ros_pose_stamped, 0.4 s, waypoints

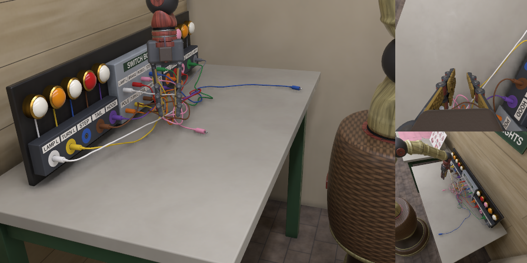R 607 198 914, -6 16 -99, 90 44 1, 30. Base. Camera 127 1161 1331, 35 -84 -42, -93 -37 -4
pose: {position: {x: 0.6071, y: 0.1981, z: 0.9135}, orientation: {x: -0.527, y: -0.846, z: -0.049, w: 0.069}}
gripper: {position: 0.0297}
base: {forward: 0.0000, left: 0.0000, turn_left: 0.000}

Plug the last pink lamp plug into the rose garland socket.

pose: {position: {x: 0.5684, y: 0.1228, z: 0.9032}, orientation: {x: -0.250, y: -0.966, z: -0.020, w: 0.068}}
base: {forward: 0.0001, left: 0.0000, turn_left: 0.000}
